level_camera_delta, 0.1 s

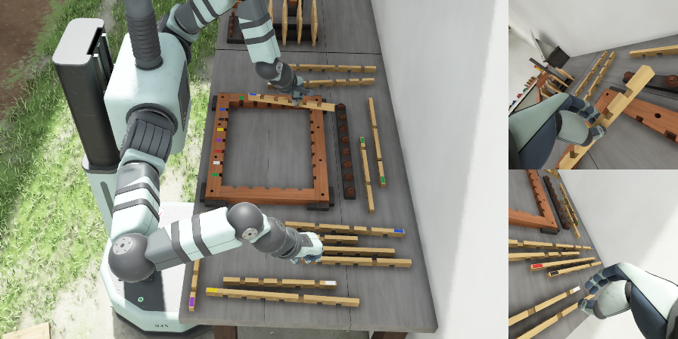R 115 1008 605, 0 100 2, 91 -1 41, 17, tips 13 24 105, 20 54 105, 5 54 106, -9 34 56. L 140 1069 1201, 11 99 -2, -32 2 -95, 7, tips 13 -30 104, 20 -50 105, 5 -50 105, -9 -36 47. Base. Camera 1160, 1 76 65, 100 -1 0

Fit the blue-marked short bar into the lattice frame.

R500500500500500500501t500500500i500501500m500500500r500500500 L459500519499478499493t502482493i499509497m499509496r500500500 B500500500
